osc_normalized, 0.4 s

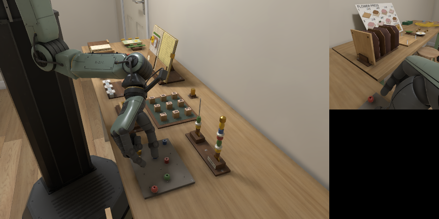R 591 56 77, 61 7 -79, 11 -99 0, 13, tips 19 34 148, 21 79 150, 8 52 90, -14 48 79. Camera 979 -216 528, -64 55 -54, 65 76 0

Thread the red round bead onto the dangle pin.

[0.034, -0.120, -0.018, -0.004, -0.002, -0.132, 0.78, 0.000, 0.000, 0.000, 0.000, 0.000, 0.000, 0.000, 0.000, 0.000, 0.000, 0.000, 0.000]
